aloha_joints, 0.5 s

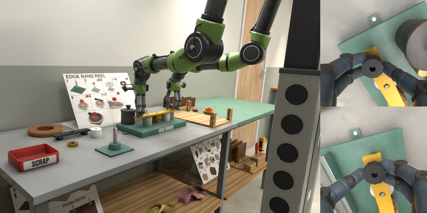R joints -13 6 77 -19 -47 -149, 557 -142 107, 0 0 -100, -99 16 0, 21, tips 0 -20 143, 12 18 145, -12 18 145. L joints -9 7 76 19 -47 149, 557 118 108, 0 0 -100, 86 -52 0, 20, tips 0 19 144, 12 -18 146, -12 -18 146. Torso joints 837. Base. Camera -314 972 380, 64 -74 -19, -75 -66 5
[-0.159, 0.125, 1.326, 0.337, -0.819, 2.606, 0.16, 0.000, 0.019, 0.144, 0.012, -0.018, 0.146, -0.012, -0.018, 0.146, -0.222, 0.113, 1.337, -0.340, -0.820, -2.607, 0.16, 0.000, -0.020, 0.143, 0.012, 0.018, 0.145, -0.012, 0.018, 0.145, 0.837, 0.000, 0.000, 0.000]

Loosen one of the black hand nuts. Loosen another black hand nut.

[-0.096, 0.180, 1.263, 0.629, -1.078, 1.997, 0.25, 0.000, 0.026, 0.144, 0.012, -0.025, 0.146, -0.012, -0.025, 0.146, -0.297, 0.196, 1.242, -0.670, -1.176, -1.852, 0.24, 0.000, -0.024, 0.144, 0.012, 0.022, 0.145, -0.012, 0.023, 0.145, 0.837, 0.000, 0.000, 0.000]
